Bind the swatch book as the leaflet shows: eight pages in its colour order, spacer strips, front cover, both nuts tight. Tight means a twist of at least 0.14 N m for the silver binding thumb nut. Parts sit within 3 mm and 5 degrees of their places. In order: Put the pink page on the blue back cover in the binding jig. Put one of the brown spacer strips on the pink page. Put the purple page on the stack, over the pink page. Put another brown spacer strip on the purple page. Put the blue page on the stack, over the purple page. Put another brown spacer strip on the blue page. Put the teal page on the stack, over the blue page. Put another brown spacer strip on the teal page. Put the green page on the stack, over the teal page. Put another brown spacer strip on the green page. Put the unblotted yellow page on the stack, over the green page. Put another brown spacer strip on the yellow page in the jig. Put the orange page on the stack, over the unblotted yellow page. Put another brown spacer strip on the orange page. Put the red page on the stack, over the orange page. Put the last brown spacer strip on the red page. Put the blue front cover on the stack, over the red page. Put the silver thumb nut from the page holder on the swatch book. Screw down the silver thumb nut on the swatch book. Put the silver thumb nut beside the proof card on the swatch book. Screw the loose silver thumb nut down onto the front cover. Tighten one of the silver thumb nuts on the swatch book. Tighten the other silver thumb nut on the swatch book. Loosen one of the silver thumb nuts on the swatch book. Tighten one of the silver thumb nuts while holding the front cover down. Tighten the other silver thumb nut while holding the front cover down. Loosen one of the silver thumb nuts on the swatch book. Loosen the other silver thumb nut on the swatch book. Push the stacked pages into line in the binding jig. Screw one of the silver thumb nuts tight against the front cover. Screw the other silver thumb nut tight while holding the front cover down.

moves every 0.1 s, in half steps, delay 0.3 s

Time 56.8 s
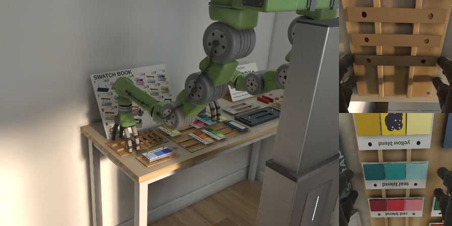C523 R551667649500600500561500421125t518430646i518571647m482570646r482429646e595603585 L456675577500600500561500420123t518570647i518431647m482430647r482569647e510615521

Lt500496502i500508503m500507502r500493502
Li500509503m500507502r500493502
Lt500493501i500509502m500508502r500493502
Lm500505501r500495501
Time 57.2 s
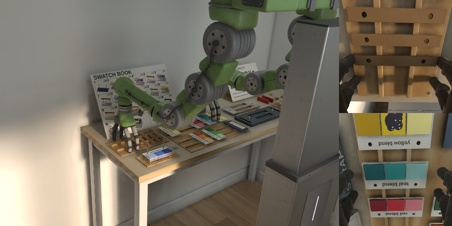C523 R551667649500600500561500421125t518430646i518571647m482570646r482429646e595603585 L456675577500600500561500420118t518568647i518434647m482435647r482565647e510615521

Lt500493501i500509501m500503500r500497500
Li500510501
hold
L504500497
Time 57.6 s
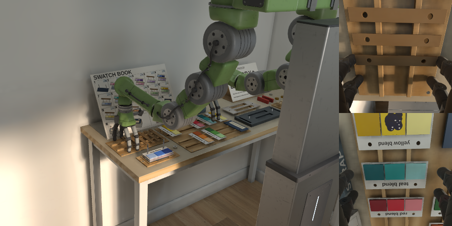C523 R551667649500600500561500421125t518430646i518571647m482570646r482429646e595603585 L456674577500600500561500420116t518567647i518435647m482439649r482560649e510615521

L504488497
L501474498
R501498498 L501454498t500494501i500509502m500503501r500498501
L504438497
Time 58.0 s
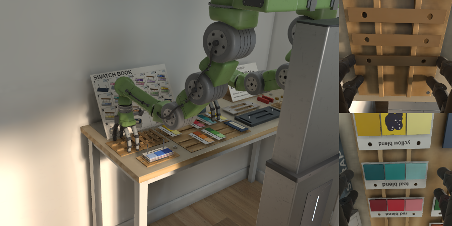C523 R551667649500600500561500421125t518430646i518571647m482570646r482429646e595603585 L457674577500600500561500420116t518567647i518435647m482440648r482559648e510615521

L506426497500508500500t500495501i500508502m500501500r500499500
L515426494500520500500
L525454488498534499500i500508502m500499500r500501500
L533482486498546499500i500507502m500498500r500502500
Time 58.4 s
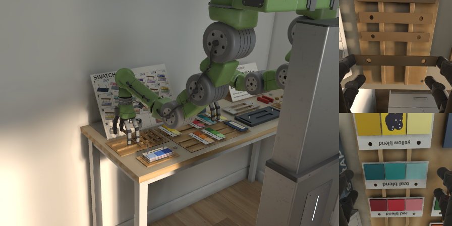C523 R551667649500600500561500421125t518430646i518571647m482570646r482429646e595603585 L457663577499600500560500420116t518567647i518435647m482443649r482557649e510614521

L536498483498550499500t500496501i500505501m500497499r500503499
L536500483498552499500t500497501r500503499
L536500483499552497500t500496501i500506501r500502499
L536498483501550498500t500497501m500499500
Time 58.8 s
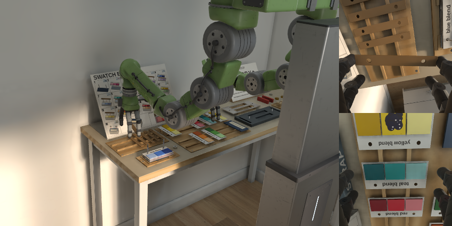C523 R551667649500600500561500421125t518430646i518571647m482570646r482429646e595603585 L462655574499600500535501407117t518567647i518435647m482442649r482558649e512614520

L536498483500550500500
L535500482498552499500i500505501m500499500
L535500482498550499500t500495501i500506501m500501500r500499500
L535500485500550500500t500493502i500507502m500503501r500497501
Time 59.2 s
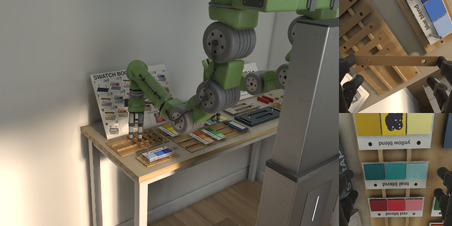C523 R551667649500600500561500421125t518430646i518571647m482570646r482429646e595603585 L470655571500600501497501400117t518568647i518435647m482440648r482560648e518616516

L535498485500550500500i500508502m500504501r500496501
L536498483500550500500t500491501i500511501m500506500r500495500
L535500482498550499500i500513502r500496500
L534500484498548499500m500503500r500497500
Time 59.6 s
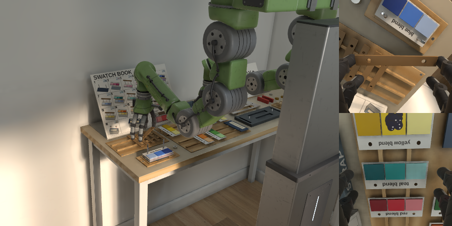C523 R551667649500600500561500421125t518430646i518571647m482570646r482429646e595603585 L477656568499600500460500409116t518567647i518435647m482441648r482559648e523617511

L530506487500542500500t500494501i500510502m500498500r500501500
L523512487500534500500t500495501i500508502m500496500r500504500
L514518492501520498500t500496501i500506501m500495499r500505499
L506522497501508498500t500496501i500505501m500495499r500505499
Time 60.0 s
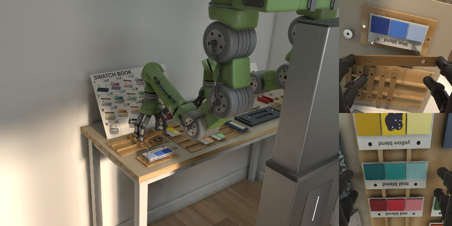C523 R551667649500600500561500421125t518430646i518571647m482570646r482429646e595603585 L485655565499600500429500429116t518566647i518435646m482446648r482555648e528617506

L503516499t500497501m500496499r500504499
Li500505501m500497499r500503499
Li500504501
Lm500498500r500502500
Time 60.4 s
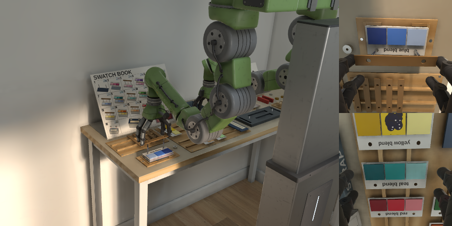C523 R551667649500600500561500421125t518430646i518571647m482570646r482429646e595603585 L487660563500600500420500439117t518567646i518434646m482441648r482560648e531619503

hold
Lr500501500
Li500505501m500501500r500499500
L499498497t500494501i500509502m500505501r500495501
L499498497499500502500t500493501i500510502m500506501r500494501
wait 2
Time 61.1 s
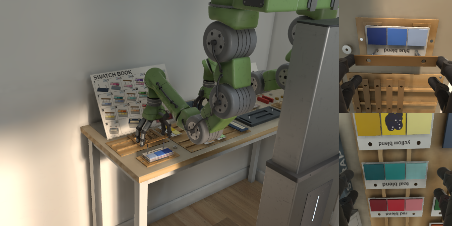C523 R551667649500600500561500421125t518430646i518571647m482570646r482429646e595603585 L487660563500600500421500439117t518567647i518434646m482438647r482562647e531619503

Lt500495501i500508502m500499500r500501500
L501504498t500496501i500506501m500497499r500503499
L501512498t500497501i500505501m500496499r500504499
L503518499r500504499
L503518499t500497501i500504501m500497500
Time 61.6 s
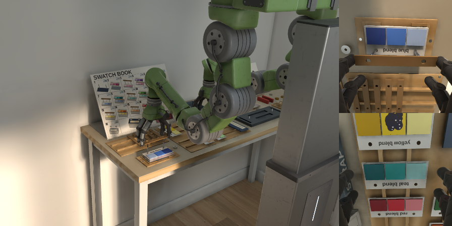C523 R551667649500600500561500421125t518430646i518571647m482570646r482429646e595603585 L487660563499600500421500439116t518566646i518435646m482443648r482557648e531619503

R501504498 L500514500m500498500
R501512498 L501512498r500502500
R501520498 L501520498
R501524498 L501532498500502500500i500505501r500500499
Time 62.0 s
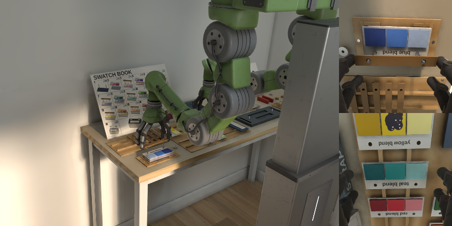C523 R551667649500600500561500421125t518430646i518571647m482570646r482429646e595603585 L487664563500600500421500439117t518567646i518434646m482439647r482561647e531620503

R501524498 L501534498t500495501i500507501m500503500r500497500
R501520498500500500500 L501526498t500494501i500509502m500505501r500495501
R501514498 L501514498m500504501
L502506496t500498500i500503501m500497499r500503500
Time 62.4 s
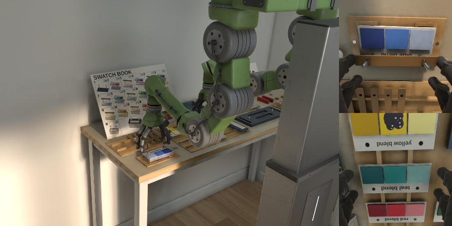C523 R551672649500600500561500421125t518430646i518571647m482570646r482429646e595604585 L487669563500600500420500440117t518567647i518434646m482438647r482563647e532621502

hold
hold
Rt500506500i500495500m500495500r500506500 Lt500499500i500502500m500500501r500499500
Li500501500m500503501r500497500
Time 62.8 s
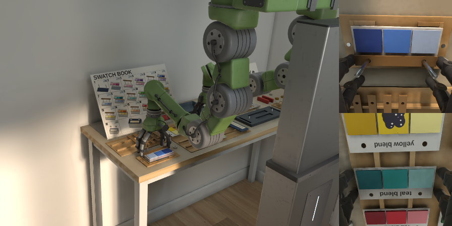C523 R551675649500600500561500421125t518430646i518571647m482570646r482429646e595605586 L487672563500600500420500440117t518567646i518435646m482441648r482559648e532622502

Ri500495500m500495500r500505500 Lt500501500i500499500m500503501r500498500
Rt500500501i500498501m500498501r500502501 Lt500502500i500499500m500501500r500500501
Rt500503502i500492503m500492503r500508503 Lt500502500i500498500m500498500r500502500
Rt500505502i500490503m500490503r500510503 Lt500503500i500497500m500497500r500503500
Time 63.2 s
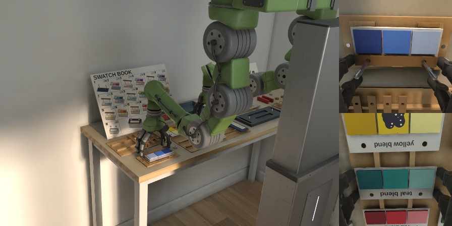C523 R551675649500600500561500421118t518434646i518567646m482567646r482434646e595605586 L487673563500600500420500440118t518568646i518434646m482439648r482561647e532622501

Lt500504501i500495501m500492500r500508500
Ri500492502 Lt500502501i500497501m500492500
Rt500505501 Lm500493499r500506499
Lt500499500
Lr500502499
